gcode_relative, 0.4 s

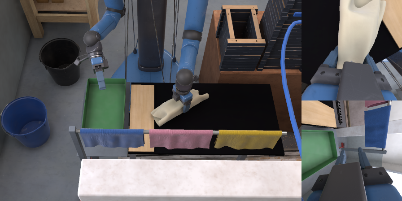R 473 -222 234, 88 23 -42, 41 11 91, 40. L 463 143 72, 0 1 -100, -83 -55 0, 73. Base. Camera 1361 -18 1542, -53 1 -85, 0 100 1

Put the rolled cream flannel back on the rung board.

T2 G91 G1 X10.2 Y-36.2 Z0.6 A0.0 B-0.2 C15.8 S67.9
